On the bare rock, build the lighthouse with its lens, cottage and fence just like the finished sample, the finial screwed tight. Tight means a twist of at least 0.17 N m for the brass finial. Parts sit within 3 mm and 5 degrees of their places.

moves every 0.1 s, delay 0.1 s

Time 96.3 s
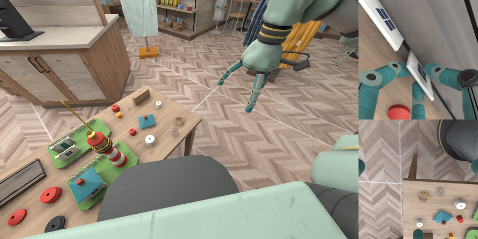C552 R555566330500600500408500460142t500418647i571541647m429541647e617529306 L313641244499600500424500565018t500517647i515491647m485492647e361561196

Lt500495500i495503500m504503500
Lt500495500i495503500m505503500
Lt500495500i495503500m505503500
Lt500500499i495504499m501500499
Lt500495498i494504497m505504497
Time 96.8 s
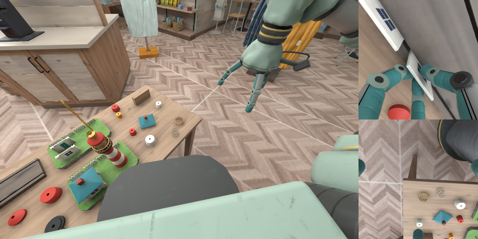C552 R555566330500600500408500460142t500418647i571541647m429541647e617529306 L313641244499600500424500565006t500512647i509494647m490494647e361561196

Lt500487493i486510489m514510490
Lt500479488i479514482m522514483
Lt500478486i476515479m525515480
L501497500
L501492500t500479487m523514481
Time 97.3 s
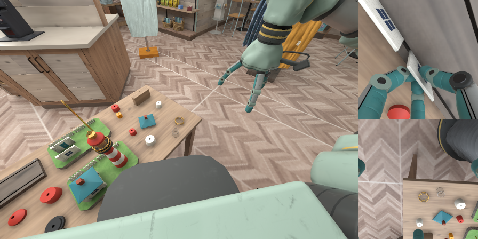C552 R555566330500600500408500460142t500418647i571541647m429541647e617529306 L313641244499600500424500565000t500510646i505496646m494496645e361561196

L502485500
L505479504500498500500
L509475509500496500500e500500499
L516474518500491500500
L521475526500486500500
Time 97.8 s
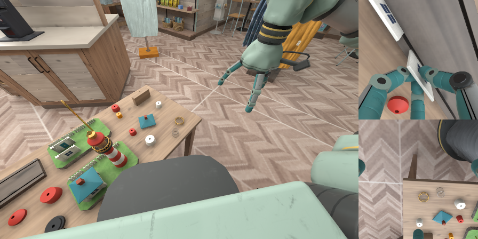C552 R555566330500600500408500460142t500418647i571541647m429541647e617529306 L314635245499600500422500563000t500510646i505496646m494496645e361561195

L527477533500480500500
L531479538500476500500
L534481541500474500500
L535482542500474500500
L536484543500474500500
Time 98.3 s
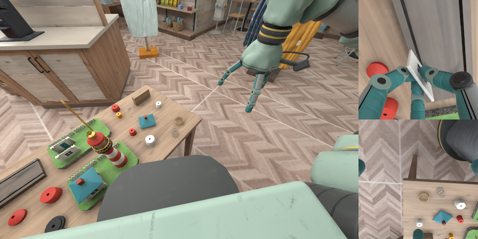C552 R555566330500600500408500460142t500418647i571541647m429541647e617529306 L323628257499600500410499543000t500510646i505496646m494496645e360560198

L536484543500473500500
L536485543500473499500
L536486543500473499500
L536488543500473499500
L537488544500473500500
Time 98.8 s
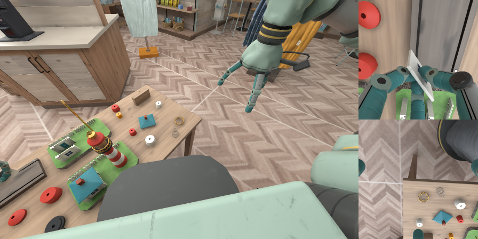C552 R555566330500600500408500460142t500418647i571541647m429541647e617529306 L337622275500600499400500506000t500510646i505496646m494496645e358556207

L537489544500473500500
L537490544501473500500
L537491544501473500500
L537492544501473500500
L537493544500473500500e503485548
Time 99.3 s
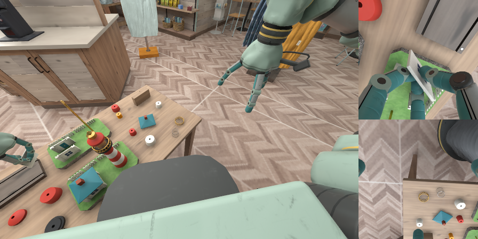C552 R555566330500600500408500460142t500418647i571541647m429541647e617529306 L350619292500600499404500471000t500510646i505496646m494496645e356552221

L536494543500473500500e504486547
L534496541500473500500e506487547
L531497538500473500500
L528500533501474500500
L524503528501476500500
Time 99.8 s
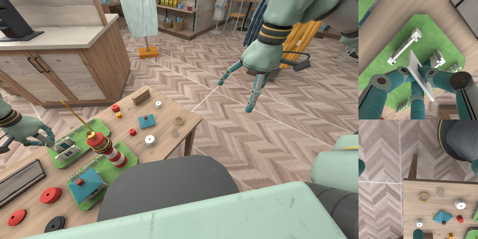C552 R555566330500600500408500460142t500418647i571541647m429541647e617529305 L363618308500600499420499440000t500510646i505496646m494496645e357547238

L518506520501481500500
L513508514500487499500
L508506507500492499500
hold
hold
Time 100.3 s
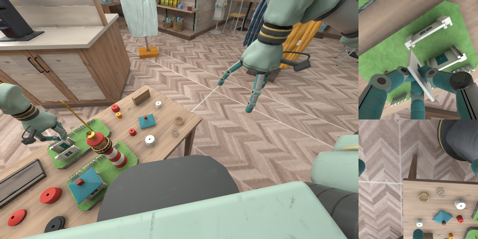C552 R555566330500600500408500460142t500418647i571541647m429541647e617529305 L369620316501600499435500424000t500510646i505496646m494496645e359547247

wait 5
L499498499
hold
hold
hold
hold
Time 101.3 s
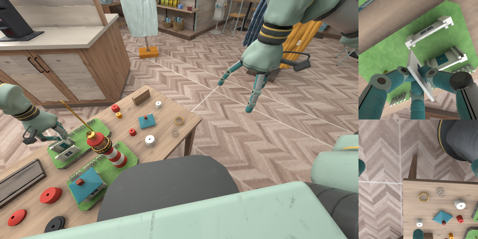C552 R555566330500600500408500460142t500418647i571541647m429541647e617529305 L369621316501600499436500423000t500510646i505496646m494496645e359547247

L502502499500500503500
L502506499499500504500
L503507499
L502506499
L501504499
L501504499500501501500
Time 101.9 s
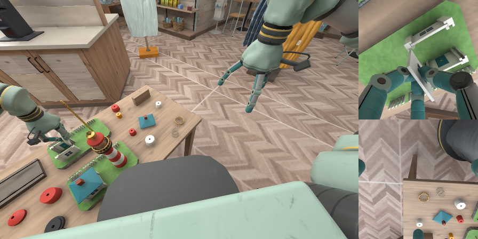C552 R555566330500600500408500460142t500418647i571541647m429541647e617529305 L369623316498600498436497423000t500510646i505496646m494496645e360547248

L501504499
L501504499
hold
hold
hold
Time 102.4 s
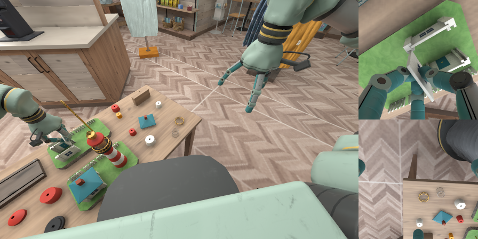C552 R555566330500600500408500460142t500418647i571541647m429541647e617529305 L369625316497600498435497424000t500510646i505496646m494496645e360548249

hold
L500501500499499499500
L500504500498499498500
L500511500
L500517499499500498500
L500522499
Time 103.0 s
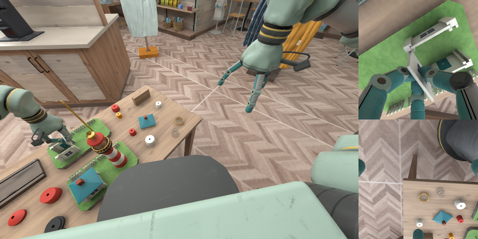C552 R555566330500600500408500460142t500418647i571541647m429541647e617529305 L369627316498600497436496423000t500510646i505496646m494496645e360549250

L500524498
L500523499
L501519499
L501512499
L501506499
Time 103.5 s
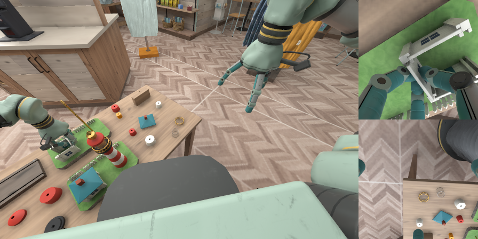C552 R555566330500600500408500460142t500418647i571541647m429541647e617529305 L369635316499600496435497424000t500510646i505496646m494496645e360552251

hold
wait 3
Lt500489495i488508492m512508492
Lt500501500i499500500m501500500
Lt500501500i501499500m499499500
Lt500502500i502499500m498499500
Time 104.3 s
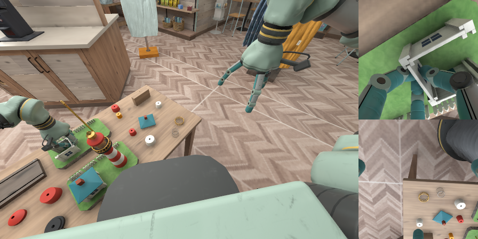C552 R555566330500600500408500460142t500418647i571541647m429541647e617529305 L369636316499600497436497424002t500512647i506495646m494495646e360553252

Lt500503499i503499499m497499499
Lt500508500i508496500m493497500
Lt500508500i510495500m491496501
Lt500505500i509496501
Lt500501500i505498501
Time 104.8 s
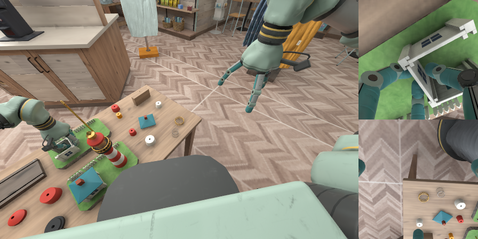C552 R555566330500600500408500460142t500418647i571541647m429541647e617529305 L369637316499600497436497424019t500520647i514491646m486491646e360553252

hold
L500494499
L500487499
L500478499
Re499500501 L499468498e499485497
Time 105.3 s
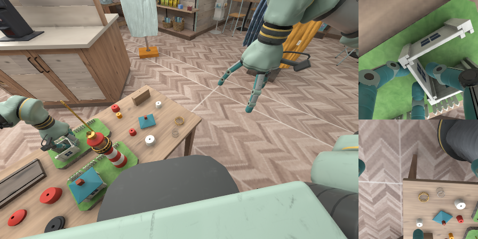C552 R555566330500600500408500460142t500418647i571541647m429541647e617529305 L369635316499600497435497424024t500520647i517490647m483490647e360553251

L494465490500502500500
L484468478500505500500
L474476465500509500500
L467483456500515500500
L463488452500519500500
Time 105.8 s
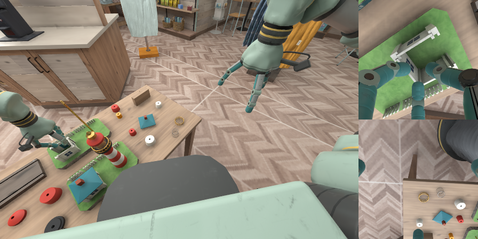C552 R555566330500600500408500460142t500418647i571541647m429541647e617529305 L365625311499600497432497426024t500520647i517490647m483490647e358548244

L462492450500523500500
L462494450500525500500
L462496450500526500500
L462497450500526500500
L461497450500526500500
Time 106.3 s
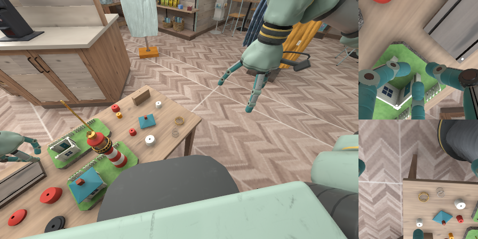C552 R555566330500600500408500460142t500418647i571541647m429541647e617529305 L349622291499600498413498451024t500520647i517490647m483490647e356551224

L461498449500526500500
L461499449500527500500
L462500449501527500500
L462501449500527500500e507513467
L462501450500526500500e507513471
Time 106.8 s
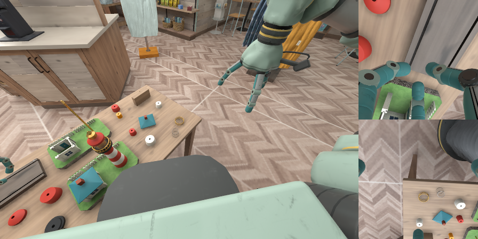C552 R555566330500600500408500460142t500418647i571541647m429541647e617529306 L334622272499600499401499484024t500520647i517490647m483490647e358556207

L461501450500526500500
L461502450500526500500
L461503449500526500500
L462504449500527500500
L462505450500527500500
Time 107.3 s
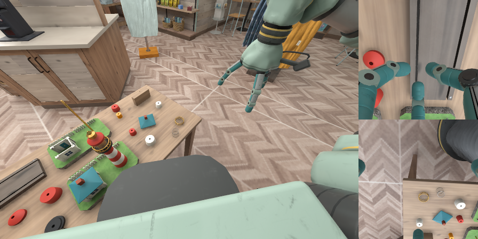C552 R555566330500600500408500460142t500418647i571541647m429541647e617529306 L319623253499600500402499518024t500520647i517490647m483490647e361560197

L463506451500527500500
L464507453500526500500
L468508457500525500500
L472509463500524500500e498502505
L478511470500521500500
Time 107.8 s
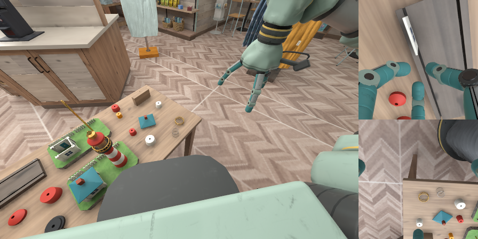C552 R555566330500600500408500460142t500418647i571541647m429541647e617529306 L306626236500600500413500550024t500520647i517490647m483490647e362559194

L484511479500516501500
L490510486500510501500
hold
L498502496500502500500
L500499498500501500500
